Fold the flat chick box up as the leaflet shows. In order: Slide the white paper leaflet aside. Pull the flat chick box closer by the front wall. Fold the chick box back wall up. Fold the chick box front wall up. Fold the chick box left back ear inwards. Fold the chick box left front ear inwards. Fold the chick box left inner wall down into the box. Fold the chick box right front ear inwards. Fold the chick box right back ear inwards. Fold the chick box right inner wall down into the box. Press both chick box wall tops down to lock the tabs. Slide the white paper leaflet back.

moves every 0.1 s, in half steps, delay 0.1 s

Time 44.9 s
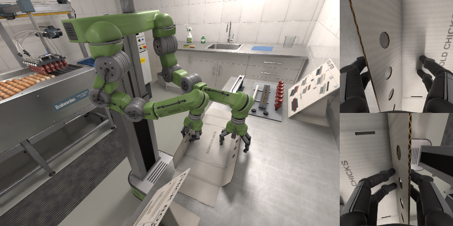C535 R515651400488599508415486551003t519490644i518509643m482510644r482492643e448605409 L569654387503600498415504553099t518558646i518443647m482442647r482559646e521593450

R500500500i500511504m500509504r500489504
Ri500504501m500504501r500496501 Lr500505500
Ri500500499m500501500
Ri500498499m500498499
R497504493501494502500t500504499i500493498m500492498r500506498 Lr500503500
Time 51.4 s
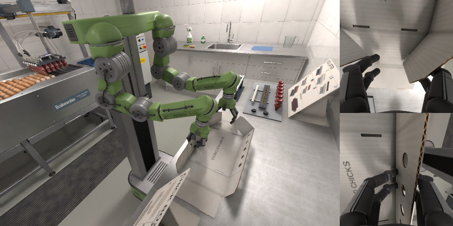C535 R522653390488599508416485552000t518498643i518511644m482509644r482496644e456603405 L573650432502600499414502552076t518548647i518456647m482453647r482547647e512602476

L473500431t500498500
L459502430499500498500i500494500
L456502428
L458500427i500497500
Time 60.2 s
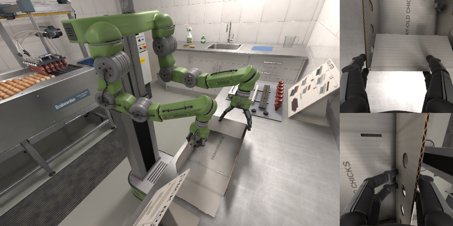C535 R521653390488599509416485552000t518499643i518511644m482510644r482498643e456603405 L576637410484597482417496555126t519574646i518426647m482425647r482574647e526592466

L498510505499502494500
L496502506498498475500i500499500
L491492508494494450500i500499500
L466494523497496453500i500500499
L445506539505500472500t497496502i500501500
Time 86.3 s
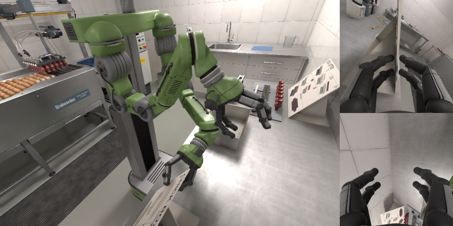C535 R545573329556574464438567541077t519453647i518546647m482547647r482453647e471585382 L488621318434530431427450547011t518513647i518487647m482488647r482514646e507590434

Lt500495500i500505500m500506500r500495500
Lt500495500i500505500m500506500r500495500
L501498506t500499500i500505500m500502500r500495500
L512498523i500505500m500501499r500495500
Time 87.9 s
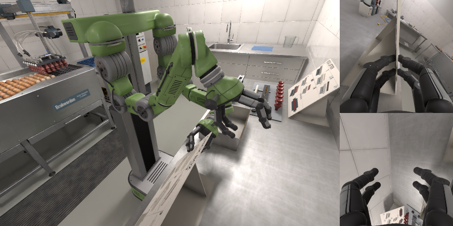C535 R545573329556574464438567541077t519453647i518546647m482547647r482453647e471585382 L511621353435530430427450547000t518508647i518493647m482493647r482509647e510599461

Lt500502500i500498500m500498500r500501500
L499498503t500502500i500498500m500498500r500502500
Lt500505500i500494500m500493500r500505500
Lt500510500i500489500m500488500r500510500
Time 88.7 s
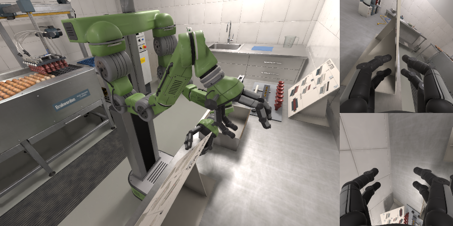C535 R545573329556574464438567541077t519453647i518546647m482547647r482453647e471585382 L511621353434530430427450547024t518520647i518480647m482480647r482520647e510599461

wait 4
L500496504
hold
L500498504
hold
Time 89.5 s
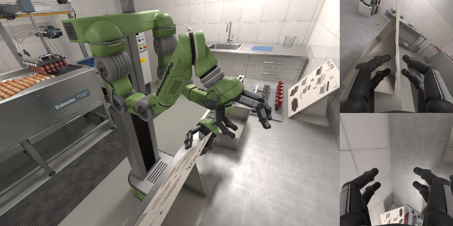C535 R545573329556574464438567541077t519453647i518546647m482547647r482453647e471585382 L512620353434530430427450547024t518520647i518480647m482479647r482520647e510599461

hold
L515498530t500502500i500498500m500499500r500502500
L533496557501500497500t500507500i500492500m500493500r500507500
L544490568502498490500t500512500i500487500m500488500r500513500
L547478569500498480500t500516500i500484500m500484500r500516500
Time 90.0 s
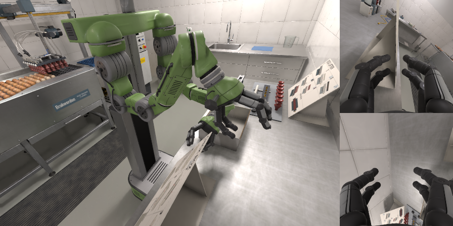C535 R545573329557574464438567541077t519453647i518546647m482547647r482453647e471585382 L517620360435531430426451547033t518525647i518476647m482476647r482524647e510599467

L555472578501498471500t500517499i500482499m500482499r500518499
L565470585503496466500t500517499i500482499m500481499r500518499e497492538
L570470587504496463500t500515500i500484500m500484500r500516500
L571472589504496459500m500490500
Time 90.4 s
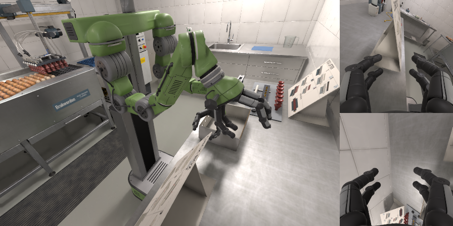C535 R545573329557574464438567541077t519453647i518546647m482547647r482453647e471585382 L530615377446545428416468543076t518546646i518455646m482454647r482545647e508597476

L574474590505496456500
L574476590505496456500
L573478588505494456500
L572480587505494456500
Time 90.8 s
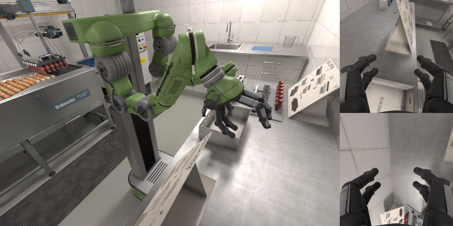C535 R545573329557574464438567541077t519453647i518546647m482547647r482453647e471585382 L547610396466561428408495539090t518553647i518447647m482448647r482552647e506594483

L565484576505496461500
L553488562503496466500
L531494537502498480500
L510496513
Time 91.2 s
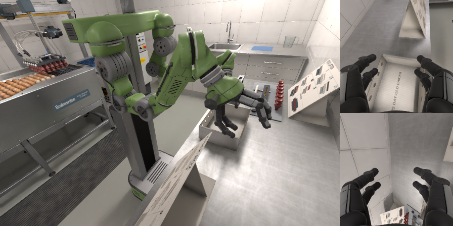C535 R545573329556574464438567540077t519453647i518546647m482547647r482453647e471585382 L561607411486568428409519536090t518553647i518447647m482448647r482553647e506595486

hold
hold
hold
hold
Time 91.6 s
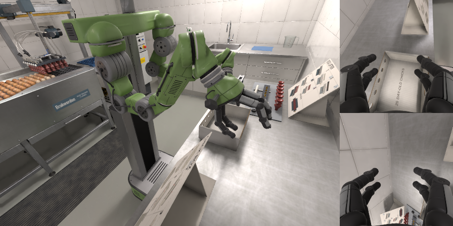C535 R545573329556574464438567541077t519453647i518546647m482547647r482453647e471585382 L561607412487569429409520536090t518553647i518447647m482448647r482553647e506595486

hold
L496500502
hold
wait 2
L498498501
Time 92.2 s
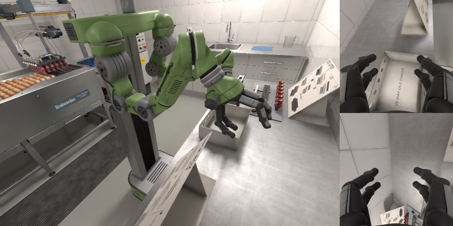C535 R545573329556574464438567541077t519453647i518546647m482547647r482453647e471585382 L561607412487569429409520536090t518553647i518447647m482448647r482553647e506595486

hold
hold
hold
hold
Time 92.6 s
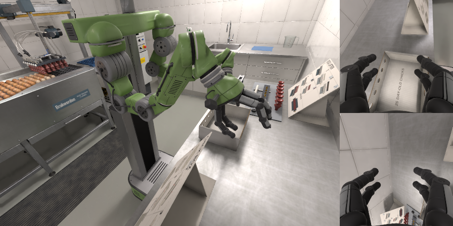C535 R545573329556574464438567541077t519453647i518546647m482547647r482453647e471585382 L561607412487569429409520536090t518553647i518447647m482448647r482553647e506595486

hold
hold
hold
hold
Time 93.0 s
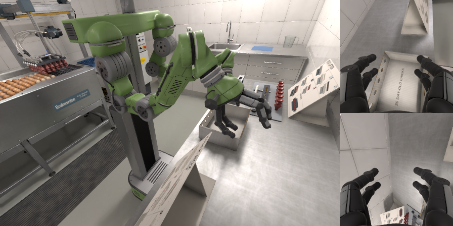C535 R545573329556574464438567541077t519453647i518546647m482547647r482453647e471585382 L561607412487569429409520536090t518553647i518447647m482448647r482553647e506595486

done
